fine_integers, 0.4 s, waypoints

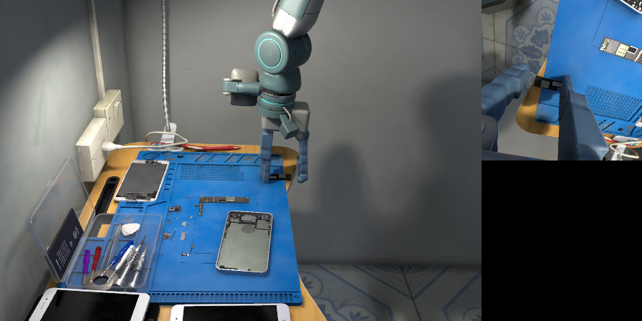R 335 491 15, 1 6 -100, -1 100 6, 53. Camera -560 527 527, 88 2 -47, 2 -100 1
33507,49092,1534,-88,31340,1018,5316

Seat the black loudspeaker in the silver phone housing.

33520,48912,1486,-81,31348,969,5316
